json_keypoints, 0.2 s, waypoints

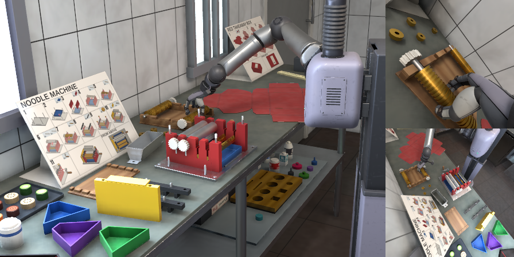R 551 -331 32, 0 1 -100, 95 -31 0, 39, tips 13 14 104, 20 65 106, 6 65 106, -8 34 55. Base. Camera 138 1608 714, 20 -92 -35, -98 -20 -3
{"arm": {"points": [551.4, -331.4, 151.9, 523.0, -321.8, 32.0, 579.1, -339.8, 31.8], "thumb": [12.7, 13.7, 104.1], "index": [20.0, 65.3, 105.6], "middle": [5.6, 65.2, 105.7], "ring": [-8.1, 33.6, 54.9]}, "base": [0.0, 0.0, 0.000]}

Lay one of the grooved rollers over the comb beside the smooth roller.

{"arm": {"points": [551.3, -330.2, 152.0, 526.2, -322.7, 32.0, 576.1, -338.7, 32.0], "thumb": [12.7, 17.8, 105.1], "index": [20.0, 59.3, 105.6], "middle": [5.6, 59.2, 105.7], "ring": [-8.1, 33.6, 54.7]}, "base": [-0.2, -0.1, -0.001]}
